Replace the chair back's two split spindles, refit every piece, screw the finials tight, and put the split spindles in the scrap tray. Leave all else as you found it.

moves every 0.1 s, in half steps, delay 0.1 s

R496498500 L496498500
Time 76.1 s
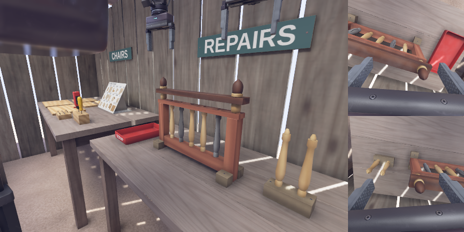C514 R549475373500600500418500557110e536392299 L485475446500600500418500557110e411395433

hold
R500498498
R502496494502502500500 L496500498
R507494490504504500500
R509494486506504502500
R513494485506504502500e499506482
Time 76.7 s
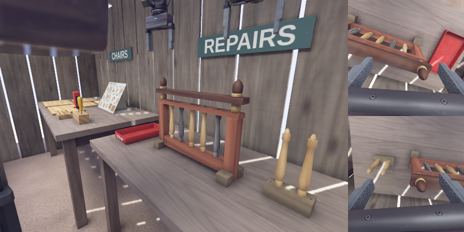C514 R550475372499600502419498558110e536393297 L485475446500600500418500557110e411395433

R515494483506504502500e497506480
R515494483508504504500e501512476
R517496481510506505500e502518470
R517498479512506507500e502522466
R515500477514506507500e504528464
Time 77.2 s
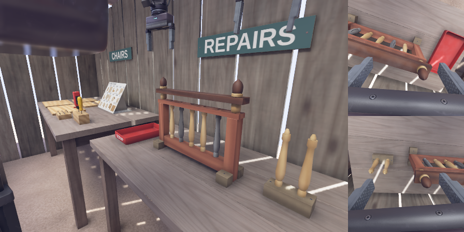C514 R555474367495599510422490562110e536397288 L485475446500600500418500557110e411395433

R515502477514504509500e504532464
R513506481514504509500e506538466
R509510484515502511500e508544466
R503514488517500511500e508548466
R498518494517498513500e510552471
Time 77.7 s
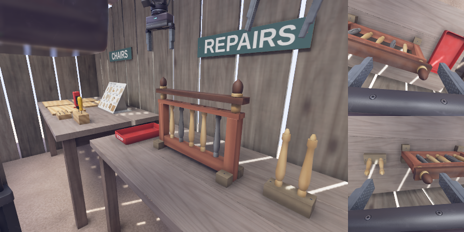C514 R560476362486596525426473561110e537407277 L485475446500600500418500557110e411395433

R492522500519494513500e513560477
R488524507519492513500e515562483
R481526517519490513500e518564493
R472528526519486513500e522568501
R464526536519482513500e525568509
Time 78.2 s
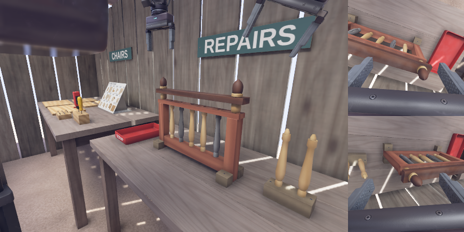C514 R557483364471587540427453549110e540424270 L485475446500600500418500557110e411395433

R458524542519478513500e529570522
R451520549519474511500e530566532
R445516555520472509500e532566540
R439514559518470507500e533564550
R434510560516468505500e531546558
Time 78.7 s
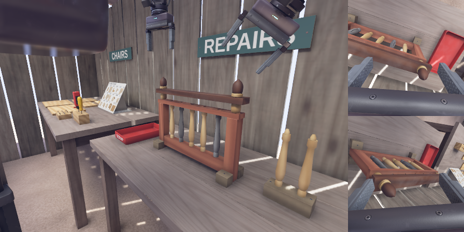C514 R545489378452575546424438521110e547441276 L485475446500600500418500557110e411395433

R432504560514466501500e528530566
R431502558512464497500e530520574
R433500552510464495500e528512578
R435498546508464492500e522498577
R438500540507464490500e519486579
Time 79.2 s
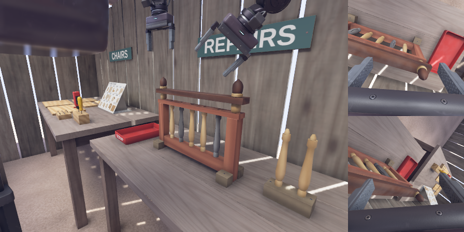C514 R527491394439571535422438488110e555449294 L485475447500600500418500557110e411395433

R444500535505466486500e516474577
R452500527501466482500e509462579
R461502522501466478500e506454574
R469502516499468476500e500448570
R481502513497472474500e494442566
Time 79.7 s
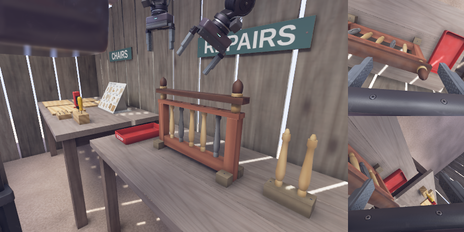C514 R515492402442580517422452460110e558440314 L485475446500600500418500557110e411395433

R494502508498474472500e486438561
R504502504496478472500e483434551
R516498501494484472500e480434543
R528494498494490472500e476436535
R538492494494496472500e473434524
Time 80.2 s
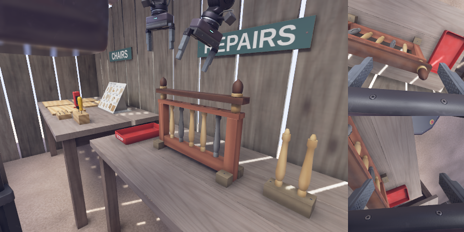C514 R516492404463593502422470445110e555423327 L485475446500600500418500557110e411395433

R546488493494504474500e473440516
R553484491493512476500e473446510
R557482487493518478500e476452503
R557480485495522482500e478458497
R555480485497524484500e480464493
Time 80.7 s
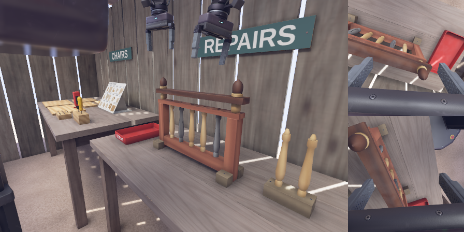C514 R531488402485599498412486454110e548407329 L485475446500600500418500557110e411395433

R553480483497526486500e480468491
R549480483499526488500e482472491
R543480484501524490500e486476491
R537482484501522490500e488482493
R531484486500520492500e490486495
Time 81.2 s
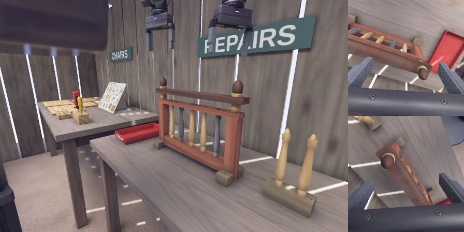C514 R546483398496600499403496477110e543399324 L485475446500600500418500557110e411395433

R523486489500516494500e492490498
R517490491500512496500e494492500
R508494492500508498500e496494504
R502494496
hold
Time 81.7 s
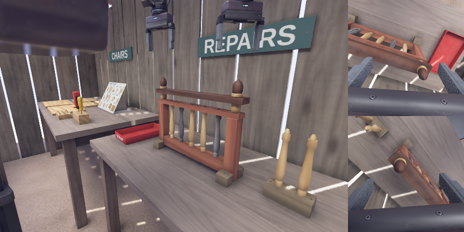C514 R551481395500600500401500489110e542396321 L485475446500600500418500557110e411395433

hold
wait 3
R494498498
R492498498
hold
hold
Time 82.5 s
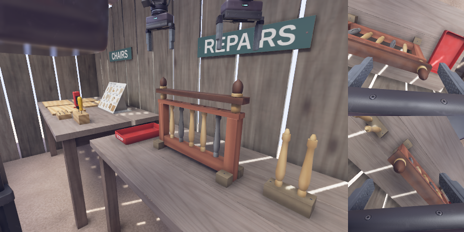C514 R551481395500600500401500489110e542396321 L485475446500600500418500557110e411395433

hold
B501506494
B505519479
B509533463
B512542453
B512543453
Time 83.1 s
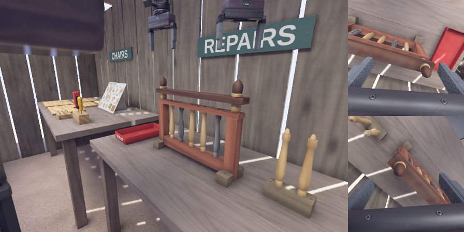C514 R550481392499600500400499495110e536396321 L488474447499600500422499562110e412395440

B510537461
B506523476
hold
hold
hold
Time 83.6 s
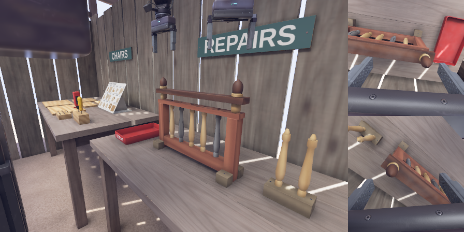C514 R544480394500600499400500506110e523396320 L489475456500600499429500571110e415395454

hold
hold
hold
hold
hold
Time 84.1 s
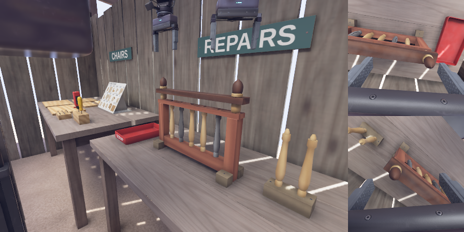C514 R545481392500600500400500506110e523396320 L490475453500600500429500571110e414395454

hold
hold
R498500498500502500460 L498500500500522500460
R498500504500502500460 L496502506500548500460
R500502506500504500460 L493504512500574500460
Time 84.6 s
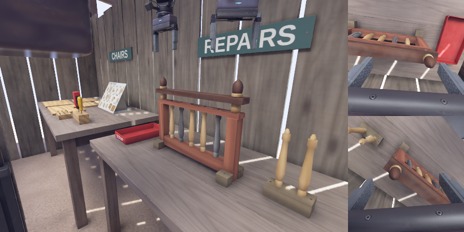C514 R546481391500600500400500507110e523396320 L490475453500600500434500575110e415394453

R502504504 L493506516500594500500e501484484
R504506504500504500500 L493508518500604500460e501482482
R506506504500506498460 L493508522500606500470
R508508506500506498473 L492512528500606500500e504506502
R509512511500506500500 L492516532500606498500e505518516
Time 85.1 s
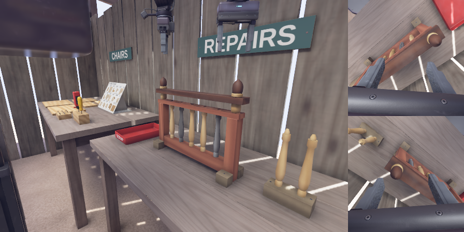C514 R547482393500600500401500511067e524396322 L489477458499600500515500599070e414390450

R513514513500506500500 L492520538500604500500e505522518
R515516513 L490520541500606500500e507520516
R513518511500504500500e513518523 L490518539500606500500e505522518
R513518511500506500500e517526521 L492520536500606500500e507522516
R512522509500506498500e515524521 L492522532500606500500e509524517
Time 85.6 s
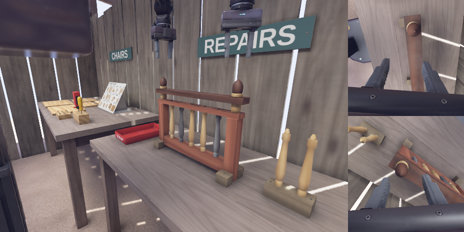C514 R552487396500600500401500515054e526399326 L488482468500600500591500540055e413395455

R510524507500506498500 L492526530500606500500e507524514
R508524506 L493528526500606498500e507526516
R504524506500504500500 L493530522500606498500e509526515
R502520504500506500500 L493532518500606500500e511528515
R502520502502506500500e511520511 L495534512502606500500e511530515
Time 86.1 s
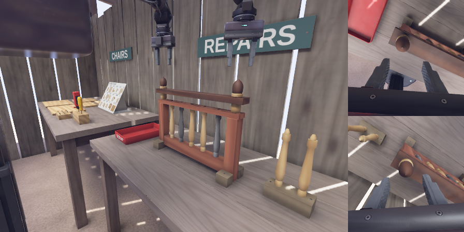C514 R555494399500600500402500520054e529404330 L487490476500600500583500444055e414401459

R500516500502504500500e514524507 L496530506500604500500e509526513
R498514498500506500500e512522507 L496526502500606500500e510520509
R498510498 L498520500500606498500e510518507
R496508498500504500500 L496516500500602500500e510514503
R496506500500504500500 L496512500500582500500e510512503
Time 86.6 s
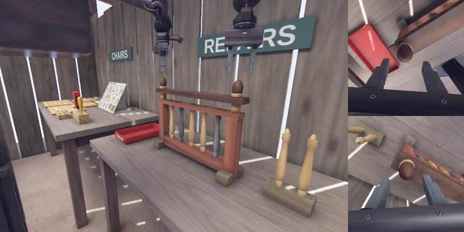C514 R556499399500600500403500525054e532408330 L487498478500600500497500400055e415406463

R496504500500504500500 L496506500500560500500
L496502500500532500500
hold
L498498498
hold
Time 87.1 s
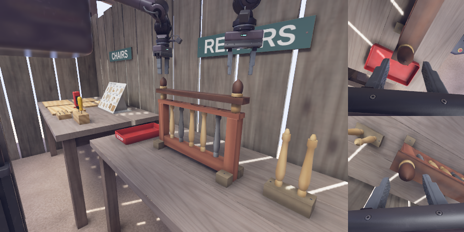C514 R556500399500600500404500528054e532409330 L487500478500600500452500412055e415407463

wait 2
L494498498
L492498498
hold
L496498500
hold
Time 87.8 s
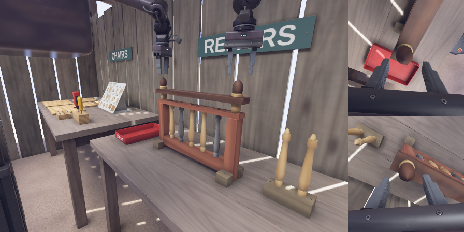C514 R556500399500600500404500528054e532409330 L486500478500600500453500412055e415407463

hold
R498508498 L496508500
R496518500 L496520500e508524508
R496536502 L498538502e509540517
R496548502e515538513 L498552502
R498548500e515540511 L498548502
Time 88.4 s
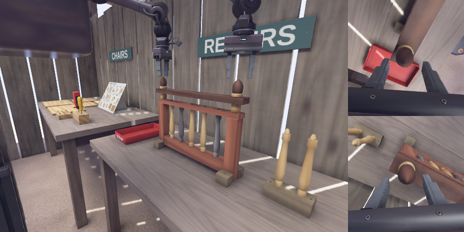C514 R555504399500600500404500528054e533411331 L486504478500600500453500412055e415411465

R498536500 L498536500
R496522500 L498524498
R494514498500500498460 L496516498500500498460
R496506500500500498460 L496508500500500498460
R498502500500500500460 L496504500500500500460
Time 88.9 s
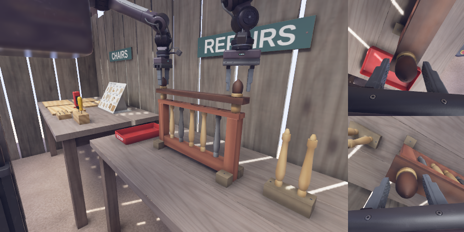C514 R555514399500600500404500528054e535417332 L486514479500600500453500412055e416416467

R498500500500500500460 Le508512500
R498500498500500500464 L498500500500500500460
L498498500500500500465
hold
hold
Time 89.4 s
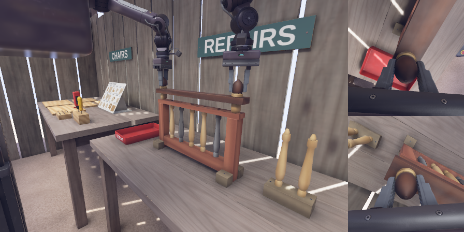C514 R555514400500600500404500528035e535418332 L486514479500600500452500412035e416417467

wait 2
R498500498500454500500e504512504 L498498500500454500500
R498500498500406500500 L498498500500408498500
R498500500500390500500e500502508 L498498500500390498500
R498498500500388498500 L498498500500388500500
R498498500500388500500e502504506 L498498500500388500500e504522504
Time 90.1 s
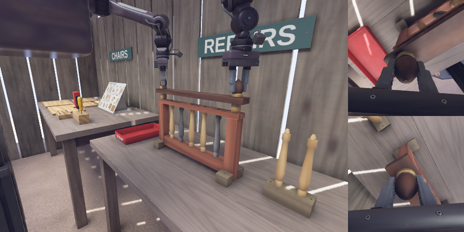C514 R555514399500600500407500464034e536418332 L486514479500600500515500401035e415421469

R496498500500390500500 L498498500500390498500e506508500
R496498500502390500500e500502506 L498498500502390498500e506500496
R496498500500388500500 L498498500502390500500e504504498
R496498500500390500500e502506506 L498498500500390500500e508504498
R494498498500390500500 L496498500500390500500e506504498
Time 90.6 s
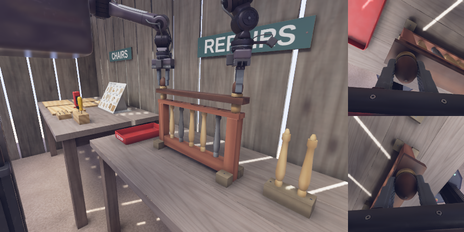C514 R556514400500600500486500401034e535417332 L486514479500600500593500464035e415424470

R494498498500390500500e502506504 L496498500502390500500e508498494
R494498498500390500500 L496498500502390500500e506500496
R494498496500390500500e502506504 L496498500500390500500e508500496
R496498496500390500500 L496498500500390500500e508504496
R496498496500390500500e502506506 L496498500502390500500e508504496
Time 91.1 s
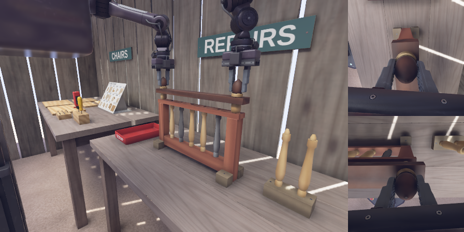C514 R556514400500600500578500438034e536418332 L486514479500600500578500563034e415423470

R496498496500390500500 L496498500500390500500e508500496
R496498496500390500500e500502506 L496498500500390500500e508502496
R496498496500390500500 L496498500502390500500e508504496
R498498496500390500500e502504506 L496498500500390500500e508506496
R498498494500390500500 L496498500500390500500e508500496
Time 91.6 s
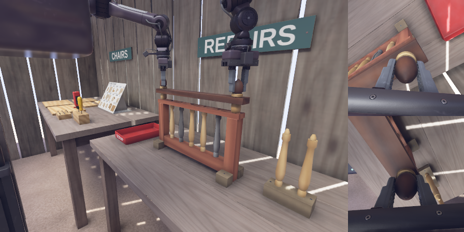C514 R555514400500600500593500537034e535418332 L486514479500600500484500599034e415423470

R498498496500390500500e497496510 L496498500502390500500
R500498496500398500512 L496498500500398500512
R500498496500436500500 L496498500500436500500e506512500
hold
L496498498500496500500
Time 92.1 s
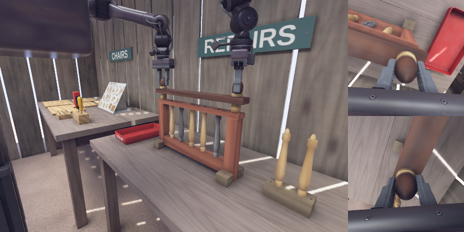C514 R555514400500600500538500593041e535416332 L486514479500600500418500557034e415425471

hold
hold
hold
hold
hold
R496498498500546500500 L498498500502548500500
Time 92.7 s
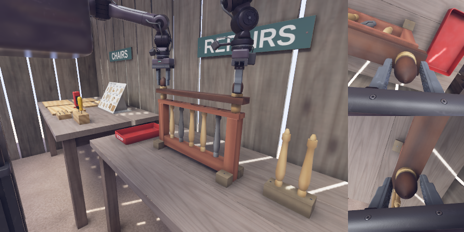C514 R555514400500600500538500593046e535416332 L486514479500600500417500556046e414425471

R496498498500592500500 L498500500502594500500
R498500500500608500500 L496500498500608500500e513478489
R498500500500610500500 L496498498500610500500
R498498498500610500500 L498498500500610500500
R498498498500610500500 L498498498500610500500e515480485
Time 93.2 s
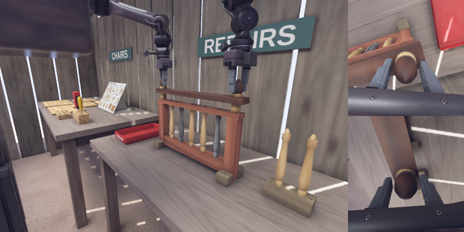C514 R555514400500600500591500541046e536420331 L486514479500600500480500598046e415420469

R496498500500610500500 L496498498500610500500e511490491
R496498500500610500500 L496498500500610500500
R496498500500610500500e500502508 L496500500500608500500e508502496
R498498500500610500500e497494510 L496498500500610500500e506508500
R498496500500610500500 L496498500500610500500
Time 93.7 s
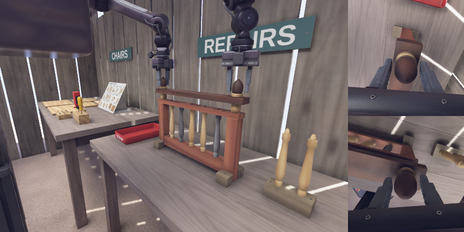C514 R555514399500600500581500441046e538424330 L486514479500600500575500567046e416417467

R496498498500610500500e499500510 L498498500500610500500e508502496
R496500498500610500500 L498498498502610500500e506508500
R498498500500610500500e499500512 L496500500500610500500
R498498498500610500500e499500512 L496498500500610500500e506502496
R496498498500610500500 L498498500500610500500e506510500
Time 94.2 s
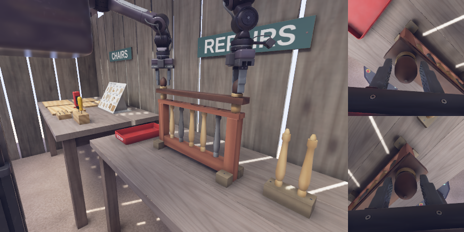C514 R555514400500600501490501401046e538424330 L486514479500600500595500469046e416416467

R496498500500610500500e499500510 L496500498500610500500e506506500
R498498500500610500500 L498498498500610500500e506504498
R496498500500610500500e497494512 L496498500500610500500
R496500498500610500500 L496500500500610500500e508502496
R498496498500610500500e501506510 L498498498500610500500e506512502
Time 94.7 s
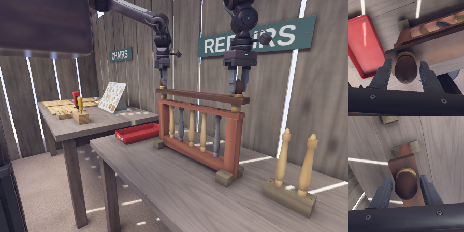C514 R555514400500600501409500459046e537424330 L486514479500600500520500402046e416416467

R498498498500610502500e499502510 L496500498500610500500
R498498500500610500500 L496498500500610500500e506500496
R496498500500610500500e499500510 L498498500500610500500e506508500
R496498498500610500500e500500508 L498500500500610500500
R496498498500602500500 L496500500500602500500e511492491
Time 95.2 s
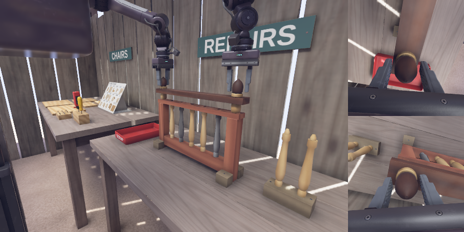C514 R555514400500600500419500559046e537424330 L486514479500600500425500434046e416417467

R498498498500564500500 L496498498500562500500
L496498498500522500500
hold
R496498500500500500460 L498498500500500500460
R496498500500500500460 L498498500500500500460
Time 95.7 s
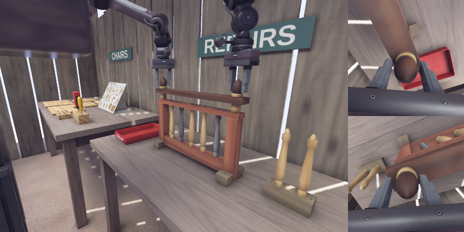C514 R556514399500600500456500590046e538425330 L486514479500600500403500477046e416415466

R496498500500500500460 L496498498500498500460
hold
R496498498500500500460 L496500500500500500500
L496500500500500500465
R498498498500492500500 L496500500500492500500
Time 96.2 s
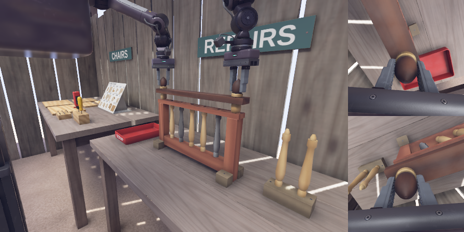C514 R555514400500600500456500590035e538426330 L486514479500600500403500477035e417415466

R498498498500454500500 L496500500500454500500
R498498498500412500500e495484510 L496500500500412500500
R498498498500392500500 L496500500500394500500
R498498498500388500500 L496500500500390500500
R498498498500390500500e493482512 L496500500500390500500
